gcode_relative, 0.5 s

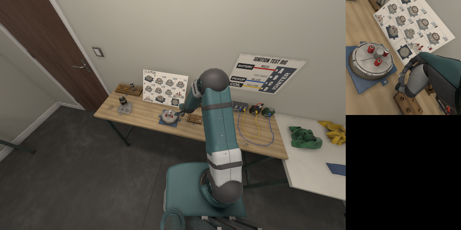R 591 112 102, 0 0 -100, 98 18 0, 6, tips 18 32 107, 19 61 108, 7 45 64. Base. Head 1 54. Camera 13 174 876, 59 1 -81, 2 -100 0

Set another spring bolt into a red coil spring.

G91 G1 X11.1 Y107.8 Z-5.6 A0.4 B-0.1 C10.3 S0.0
